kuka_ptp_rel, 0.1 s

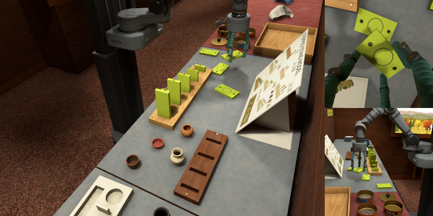R joints -29 25 33 102 -13 50 -63, 580 106 86, 2 1 -100, -81 59 -2, 78. Torso joints 725. Base. Camera 826 -985 684, -41 64 -65, 87 49 -7

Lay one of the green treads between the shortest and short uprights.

PTP_REL {A1 1.75, A2 0.59, A3 -3.57, A4 5.20, A5 0.54, A6 -1.94, A7 -7.22}
GRIP(70.9)
